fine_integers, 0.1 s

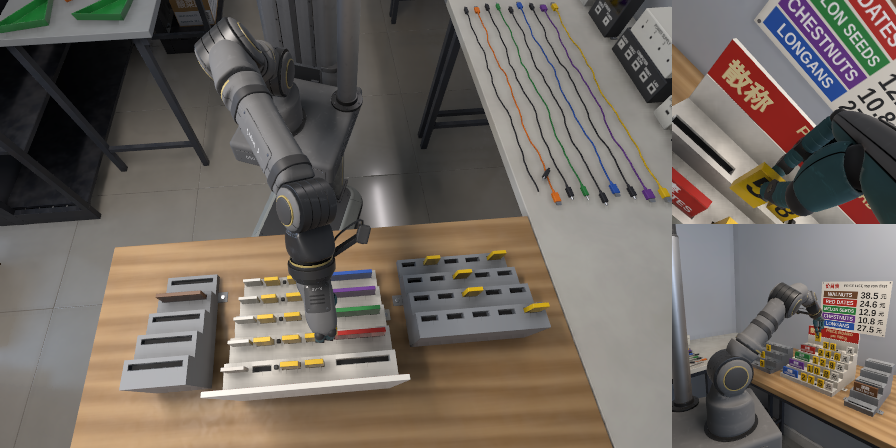R 583 309 1048, 9 4 -99, 93 35 10, 0, tips 13 30 105, 13 46 106, 6 38 53. Base. Camera 683 362 1625, -43 -14 -89, -29 96 -1
58313,30938,104773,17507,25374,1277,0,1271,3048,10461,1349,4629,10574,576,3783,5287,0,0,0

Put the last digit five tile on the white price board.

63172,25331,105682,17512,25349,1286,0,1423,3949,10229,1477,3705,10252,575,3728,5343,-10,7,0
